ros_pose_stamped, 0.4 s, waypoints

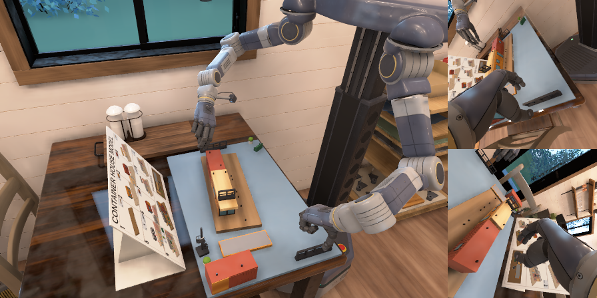R 521 -159 176, 43 5 -90, 31 93 20, 25, tips 15 27 124, 24 67 125, 6 66 125, -10 40 66, -21 39 60. L 426 309 106, 8 1 -100, 10 99 2, 58, tips 15 -10 125, 23 -83 126, 6 -83 125, -10 -40 66, -21 -39 60. Base. Camera 919 585 787, -44 -66 -61, -84 55 1
right_pose: {position: {x: 0.5208, y: -0.1585, z: 0.1757}, orientation: {x: 0.175, y: 0.959, z: 0.066, w: 0.212}}
right_gripper: {position: 0.0247}
right_thumb: {thumb_x: 0.0150, thumb_y: 0.0268, thumb_z: 0.1240}
right_index: {index_x: 0.0238, index_y: 0.0666, index_z: 0.1252}
right_middle: {middle_x: 0.0064, middle_y: 0.0663, middle_z: 0.1251}
right_ring: {ring_x: -0.0100, ring_y: 0.0403, ring_z: 0.0659}
right_little: {little_x: -0.0211, little_y: 0.0394, little_z: 0.0598}
left_pose: {position: {x: 0.4255, y: 0.3093, z: 0.1056}, orientation: {x: 0.051, y: 0.998, z: 0.008, w: 0.042}}
left_gripper: {position: 0.0576}
left_thumb: {thumb_x: 0.0151, thumb_y: -0.0105, thumb_z: 0.1246}
left_index: {index_x: 0.0235, index_y: -0.0833, index_z: 0.1255}
left_middle: {middle_x: 0.0062, middle_y: -0.0828, middle_z: 0.1251}
left_ring: {ring_x: -0.0099, ring_y: -0.0402, ring_z: 0.0660}
left_little: {little_x: -0.0214, little_y: -0.0388, little_z: 0.0597}
base: {forward: 0.0000, left: 0.0000, turn_left: 0.000}

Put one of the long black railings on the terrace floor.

right_pose: {position: {x: 0.5208, y: -0.1584, z: 0.1759}, orientation: {x: 0.175, y: 0.959, z: 0.066, w: 0.211}}
right_thumb: {thumb_x: 0.0148, thumb_y: 0.0270, thumb_z: 0.1240}
right_index: {index_x: 0.0237, index_y: 0.0660, index_z: 0.1252}
right_middle: {middle_x: 0.0063, middle_y: 0.0662, middle_z: 0.1251}
right_ring: {ring_x: -0.0101, ring_y: 0.0403, ring_z: 0.0657}
right_little: {little_x: -0.0213, little_y: 0.0395, little_z: 0.0594}
left_pose: {position: {x: 0.4117, y: 0.3110, z: 0.0777}, orientation: {x: 0.129, y: 0.992, z: -0.002, w: 0.005}}
left_gripper: {position: 0.0580}
left_thumb: {thumb_x: 0.0152, thumb_y: -0.0101, thumb_z: 0.1246}
left_index: {index_x: 0.0238, index_y: -0.0832, index_z: 0.1256}
left_middle: {middle_x: 0.0062, middle_y: -0.0830, middle_z: 0.1251}
left_little: {little_x: -0.0215, little_y: -0.0388, little_z: 0.0593}
